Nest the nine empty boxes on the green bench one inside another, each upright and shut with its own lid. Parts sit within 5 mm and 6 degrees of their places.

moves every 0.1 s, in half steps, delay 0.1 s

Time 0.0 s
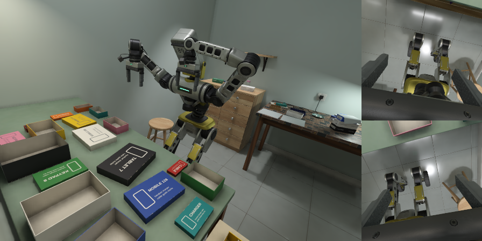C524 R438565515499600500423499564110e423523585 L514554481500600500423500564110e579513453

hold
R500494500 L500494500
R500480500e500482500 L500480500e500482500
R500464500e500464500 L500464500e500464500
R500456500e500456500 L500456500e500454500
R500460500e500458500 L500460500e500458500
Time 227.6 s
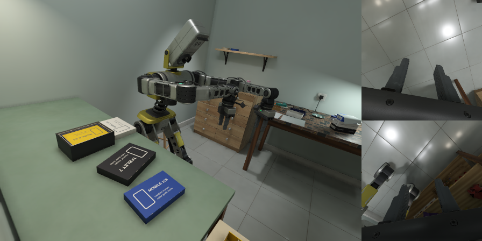C524 R577603472500600499526499403044e517549433 L634603477501600500475500597044e608555544

B557500500
B562500499
R500500500 B566500499
B569500499
B570500500
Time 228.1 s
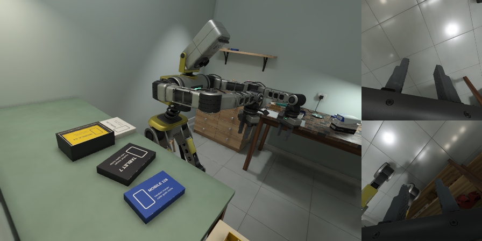C524 R603603449500600499525499403044e542549411 L659603454501600500475500597044e633555521

B571500500
B571500500
B570500499
B568500499
B565500499
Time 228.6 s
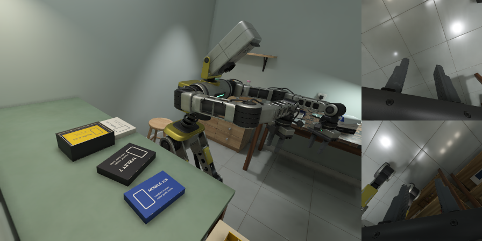C524 R631603424500600499525499403044e570549386 L687603429501600500475500597044e661555496

B561500500
B556500500
B550500500
B543500500
B535500500
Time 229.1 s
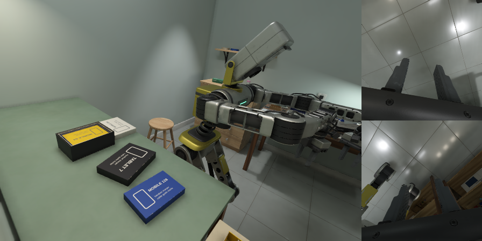C524 R652603405500600499525499403044e592549366 L709603410500600500475500597044e683555477

B527500500
B520500499
B512500499
hold
B500500496
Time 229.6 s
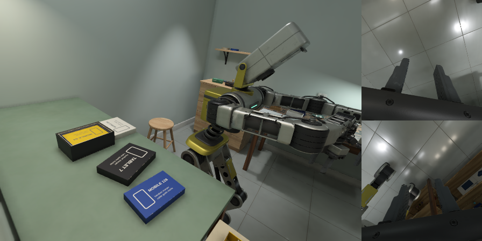C524 R659603398500600499525499403044e599549360 L716603403500600500475500597044e690555470

B499500490
B500500483
B500500477
R500500498 L500500498 B500500470
B500500464
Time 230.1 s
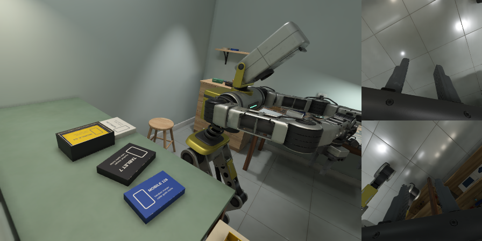C524 R654603393500600499518499402044e591549359 L711603394500600500482500598044e690555462

L498500498 B500500459
B500500454
B500500448
R498500500 L500500498 B501500443
R498500500500502500500 B501500439
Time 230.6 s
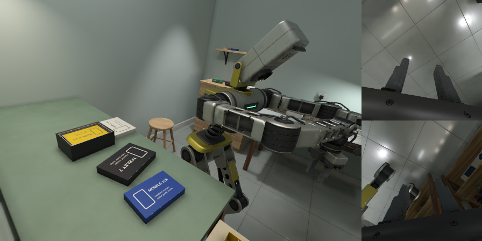C524 R640603379500600499500499400044e572549357 L697603369500600500500500600044e688555441

B500500435
B499500430
B500500426
R500500498 B500500423
R500500498 B500500421
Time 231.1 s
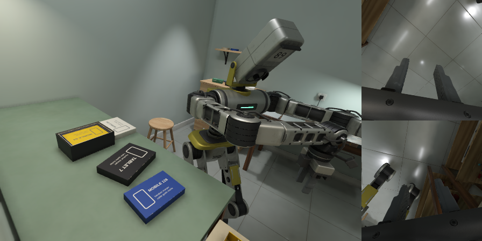C524 R616603364499600499473499404044e545549361 L668603340500600500526500596044e678555411

L498500500 B500500419
B500500417
B500500415
B500500414
B500500414
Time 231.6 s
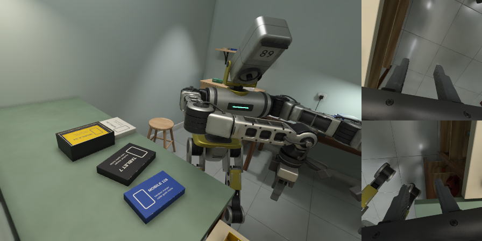C524 R584603356499600500445499417044e515549374 L626603317500600500555500584044e658555381

B500500414
B500500414
B500500415
B500500416
B500500418
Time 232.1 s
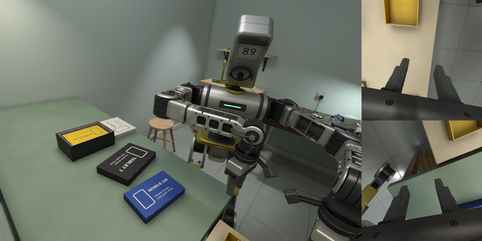C524 R550603357499600500421499438044e490549397 L577603308500600500578500562044e628555359

B500500420
B500500423
B500500427
B500500430
B500500434
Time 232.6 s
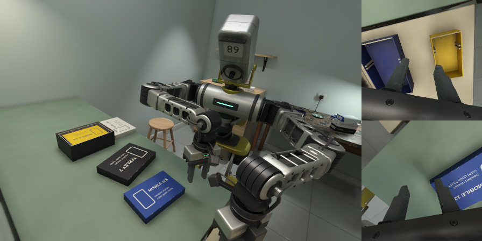C524 R522603368499600500407499463044e475549423 L534603313500600500593500538044e597555347

B500500438
B500500443
L502500500 B500500447
B500500453
R502500500 B500500458
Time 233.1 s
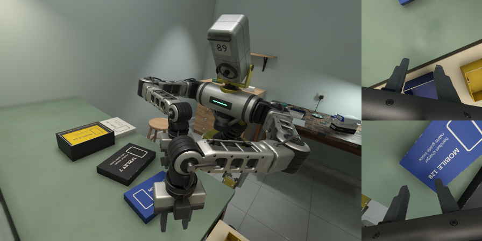C524 R503603381499600500401499483044e470549444 L504603324500600499598500518044e573555345

B500500464
B500500470
L502500498 B500500476
B500500482
R502500498500498500500 L502500498 B500500488
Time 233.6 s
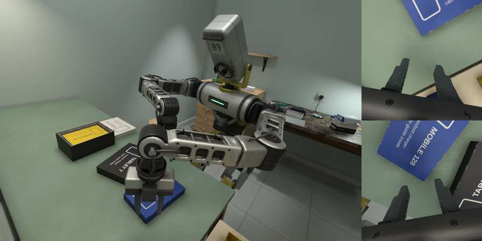C524 R495603389499600500400499493044e468549455 L490603332500600499600500507044e560556346

hold
hold
hold
hold
hold
R501518506 L499516512
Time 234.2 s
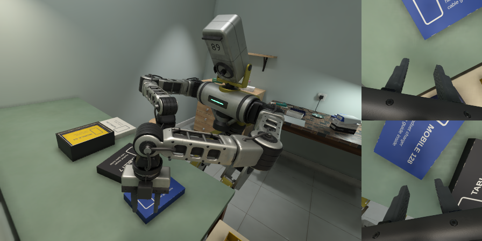C524 R495603389499600500400499493044e468549456 L489603332500600499600500506044e560556346

R503538512500502500500 L499536526500502500500
R504558518500504498500 L498556536500504500500
R504568518 L497566541502504500500
R504566514500502500500 L497566529
R503554506 L500558514
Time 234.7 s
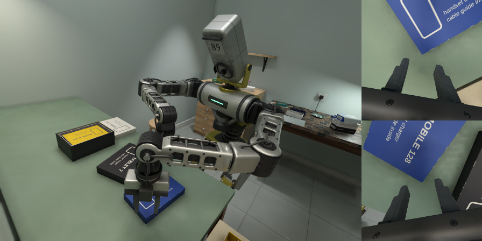C524 R496616393500600500400500495044e466557458 L489615340500600500600500504044e561563345

R500542500 L500546504
R500530500 L500534502
R500516500 L500516500
R500504500
hold
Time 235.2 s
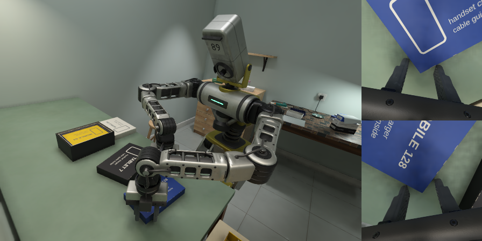C524 R496624393500600500400500496044e467560458 L489624341500600500600500504044e561567346

hold
R501500494 L498500504
R503500488 L497500510
R503500490 L497500510
hold
R500494496 L498494504
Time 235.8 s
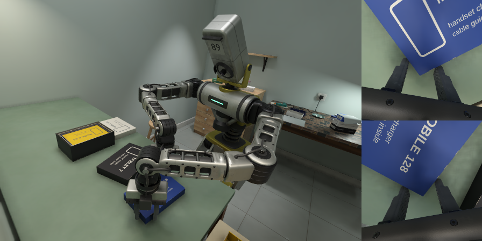C524 R496624391500600500400500495044e467561457 L488624342500600500600500504044e560567346

R500484496e498484502 L498484504
R500462498498500500497 L500464504e498476496
R500442498498500500509 L500444504
R500430498498500500490 L500430504
R498428496 L500428504
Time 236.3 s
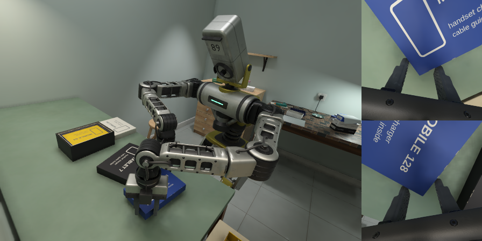C524 R496616391500600500400500495044e467554457 L488616342500600500600500504044e560561345

R493426493500496500500 L500426498500496500500
R484428488500492500500 L499430492500492500500
R471442479498484500500 L498442484502484500500
R458458471498478500500 L499456476502478500500
R451468463498474500505 L497470474502474500500
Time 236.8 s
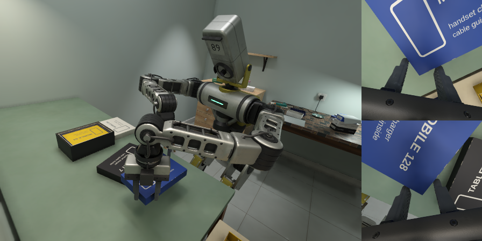C524 R492599389500600501401500487039e469548456 L488599339500600499599501513044e559554346

R451476461498474500500 L497478474502474500500
R453482463498474500500e516486484 L497482476502474500500
R453484463496474500500 L497484476502476500500
R460484464496478500500 L498484480502478500500
R466486472498482500500 L498488484502482500500
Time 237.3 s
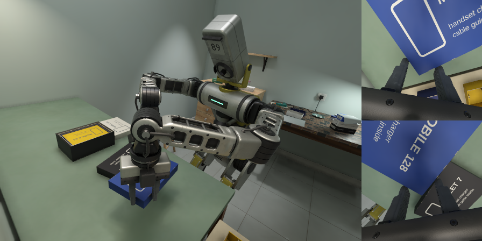C524 R480593380500600500407500463044e473545451 L487593331500600499593500536044e556551348

R482492482 L497492494502490500500
R493496491498496502500 L498496500
hold
hold
hold
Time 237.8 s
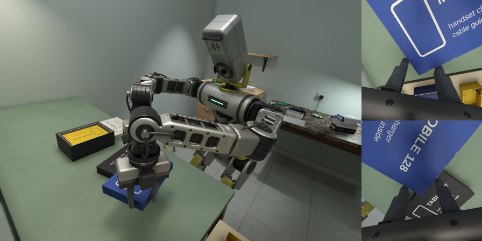C524 R476592377500600501410500457044e475545449 L487592329500600500590500543044e556550348

R500500498 B500500496
B500500490
B500500482
B500500474
L497500506 B500500466
B500500460
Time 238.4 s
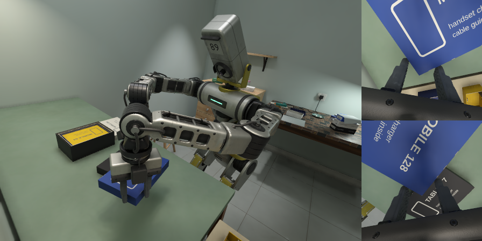C524 R471592384499600501407500463044e474545456 L479592335500600500593500537044e547550350

R500500500 B500500453
B500500447
B500500441
R498500498 B500500436
B500500431
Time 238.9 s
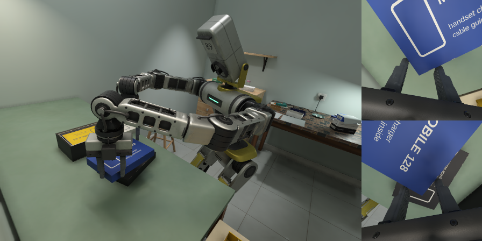C524 R458592405499600501402500481044e475545477 L456592355500600500598500518044e525550358

R500500498498502500500 L499500506 B500500426
B500500423
B500500420
R500498498 B500500418
L501498506 B500500416
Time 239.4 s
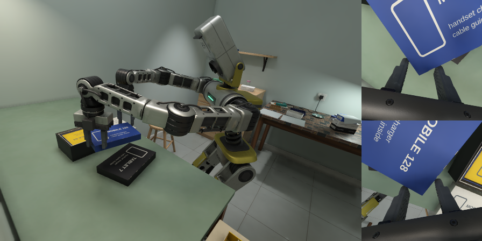C524 R447592436500600500400500507044e481545499 L433592388500600500600500493044e502550372

B500500415
R500500498 B500500415
B500500416
B500500417
B500500419
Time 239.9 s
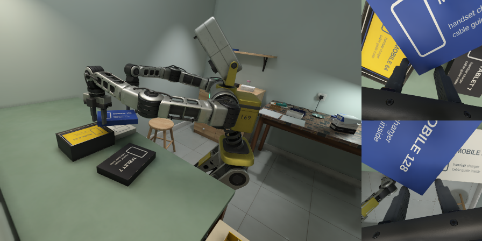C524 R445592477500600500407500538044e497545526 L417592436500600500593500462044e478550399

B500500421
B500500424
B500500428
L502500502 B500500433
R498500496 B500500439
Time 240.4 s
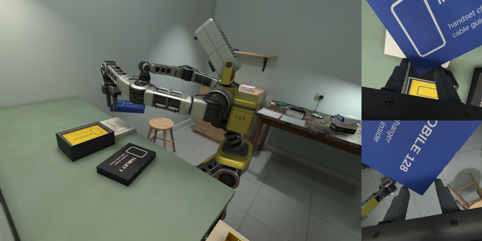C524 R456592516500600500424500565044e523545548 L417592486500600500576500435044e462550434

B500500444
B500500450
B500500456
L504500500 B500500463
B500500470
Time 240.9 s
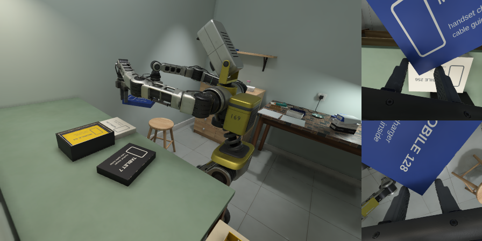C524 R469592537500600500438500578044e539545556 L424592515500600500562500422044e459550454

R496500496 B500500478
B500500485
R496498496 L502498500 B500500493
B504500498
B513500500
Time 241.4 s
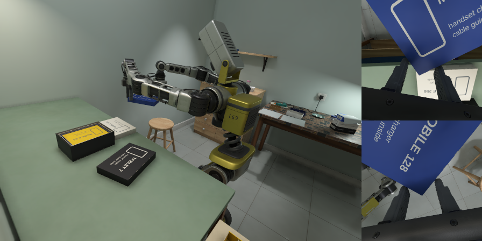C524 R473592543500600500442500582044e543545557 L427592523500600500558500418044e458550460

B525500500
B537500500
R496502500 B548500500
B556500500
R496502500 B562500500
